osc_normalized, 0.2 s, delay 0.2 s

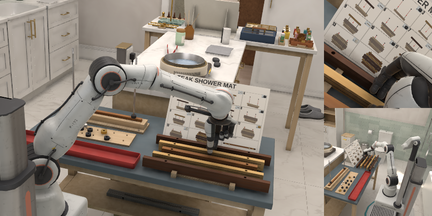R 544 -475 66, 0 0 -100, 100 1 0, 22, tips 21 45 176, 34 88 178, 9 88 178, -14 57 94, -30 56 85. Base. Camera -881 -625 856, 88 23 -41, 28 -96 7

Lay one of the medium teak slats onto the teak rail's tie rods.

[0.001, 0.001, -0.006, 0.000, 0.000, 0.000, 0.67, 0.000, 0.000, 0.000, 0.000, 0.000, 0.000, 0.000, 0.000, 0.000, 0.000, 0.000, 0.000, 0.000, 0.000, 0.000, 0.000, 0.000, 0.000]
